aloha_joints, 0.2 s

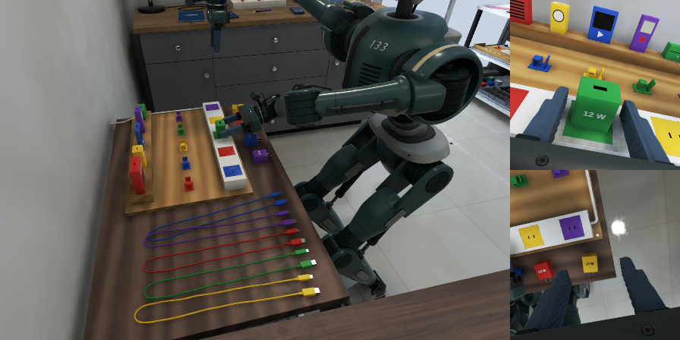R joints 134 61 -122 93 108 -92 -153, 468 -373 239, 10 1 -100, 0 -100 -1, 53. L joints 82 -13 -118 86 12 -94 -61, 502 -126 56, 97 -1 -26, -1 -100 0, 56. Torso joints 285. Base. Camera 633 795 614, -20 -76 -62, -97 25 0
[1.425, -0.232, -2.063, 1.506, 0.207, -1.649, -1.063, 0.51, 2.336, 1.070, -2.126, 1.622, 1.883, -1.602, -2.674, 0.48, 0.285, 0.000, 0.000, 0.000]

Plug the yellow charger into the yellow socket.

[1.445, -0.221, -2.047, 1.540, 0.227, -1.661, -1.068, 0.51, 2.316, 1.068, -2.132, 1.632, 1.880, -1.587, -2.661, 0.48, 0.286, 0.000, 0.000, 0.000]
